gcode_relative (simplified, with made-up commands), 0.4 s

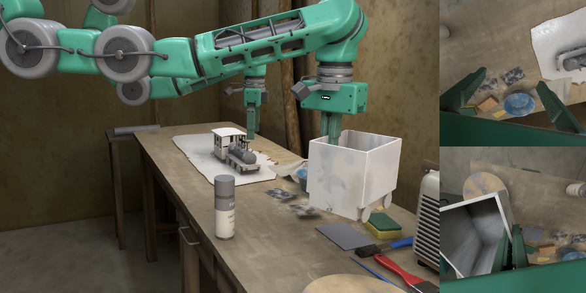R 609 -131 287, 0 0 -100, -84 55 0, 3. L 400 337 219, 0 0 -100, 0 100 0, 104. Base. Camera 565 -887 502, -21 94 -26, 98 22 0

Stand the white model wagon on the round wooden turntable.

T1 G91 G1 X0.0 Y0.0 Z0.0 A0.0 B0.0 C0.0 S0.5
M100 (base) 20.1 -54.9 -2.6
